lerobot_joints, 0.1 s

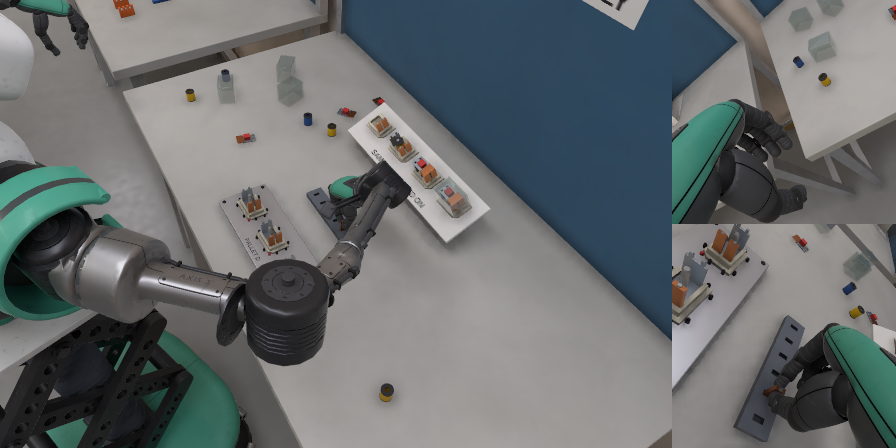R joints 102 71 -110 91 126 -55 -67, 495 -307 39, 0 0 -100, 33 95 0, 0, tips 15 38 124, 16 56 125, 6 44 74, -10 40 65, -21 39 59. L joints 73 116 -60 126 105 -53 -4, 377 412 185, 1 0 -100, -97 26 -1, 39, tips 15 -20 124, 21 -74 125, 4 -74 125, -12 -75 122, -28 -77 109. Torso joints 255. Base. Camera -35 -720 846, 49 40 -77, 65 -76 2
{"right_j1.pos": 102.2, "right_j2.pos": 70.9, "right_j3.pos": -110.1, "right_j4.pos": 90.8, "right_j5.pos": 126.5, "right_j6.pos": -55.5, "right_j7.pos": -66.7, "right_grip.pos": 0, "right_thumb_x.pos": 15.3, "right_thumb_y.pos": 37.9, "right_thumb_z.pos": 123.6, "right_index_x.pos": 16.1, "right_index_y.pos": 56.3, "right_index_z.pos": 124.8, "right_middle_x.pos": 5.7, "right_middle_y.pos": 43.7, "right_middle_z.pos": 73.8, "right_ring_x.pos": -10.2, "right_ring_y.pos": 40.1, "right_ring_z.pos": 65.5, "right_little_x.pos": -21.0, "right_little_y.pos": 39.0, "right_little_z.pos": 59.2, "left_j1.pos": 72.6, "left_j2.pos": 116.2, "left_j3.pos": -60.3, "left_j4.pos": 125.6, "left_j5.pos": 105.1, "left_j6.pos": -53.2, "left_j7.pos": -3.6, "left_grip.pos": 41, "left_thumb_x.pos": 15.0, "left_thumb_y.pos": -19.6, "left_thumb_z.pos": 124.4, "left_index_x.pos": 21.0, "left_index_y.pos": -73.9, "left_index_z.pos": 125.4, "left_middle_x.pos": 4.1, "left_middle_y.pos": -74.2, "left_middle_z.pos": 125.3, "left_ring_x.pos": -12.4, "left_ring_y.pos": -75.1, "left_ring_z.pos": 121.7, "left_little_x.pos": -27.5, "left_little_y.pos": -76.9, "left_little_z.pos": 109.2, "t1.pos": 255.1, "forward.pos": 0.0, "left.pos": 0.0, "turn_left.pos": 0.0}

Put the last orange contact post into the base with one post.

{"right_j1.pos": 102.2, "right_j2.pos": 70.9, "right_j3.pos": -110.0, "right_j4.pos": 90.8, "right_j5.pos": 126.5, "right_j6.pos": -55.5, "right_j7.pos": -66.7, "right_grip.pos": 0, "right_thumb_x.pos": 16.3, "right_thumb_y.pos": 47.9, "right_thumb_z.pos": 120.6, "right_index_x.pos": 18.1, "right_index_y.pos": 46.3, "right_index_z.pos": 121.8, "right_middle_x.pos": 6.3, "right_middle_y.pos": 43.8, "right_middle_z.pos": 70.7, "right_ring_x.pos": -10.2, "right_ring_y.pos": 40.1, "right_ring_z.pos": 62.5, "right_little_x.pos": -21.0, "right_little_y.pos": 39.0, "right_little_z.pos": 56.2, "left_j1.pos": 72.7, "left_j2.pos": 116.2, "left_j3.pos": -60.3, "left_j4.pos": 125.6, "left_j5.pos": 105.1, "left_j6.pos": -53.2, "left_j7.pos": -3.6, "left_grip.pos": 41, "left_thumb_x.pos": 15.2, "left_thumb_y.pos": -19.3, "left_thumb_z.pos": 124.5, "left_index_x.pos": 20.9, "left_index_y.pos": -73.8, "left_index_z.pos": 125.5, "left_middle_x.pos": 4.1, "left_middle_y.pos": -74.8, "left_middle_z.pos": 125.3, "left_ring_x.pos": -12.4, "left_ring_y.pos": -75.5, "left_ring_z.pos": 121.6, "left_little_x.pos": -27.3, "left_little_y.pos": -77.2, "left_little_z.pos": 109.1, "t1.pos": 255.1, "forward.pos": 0.0, "left.pos": 0.0, "turn_left.pos": 0.0}
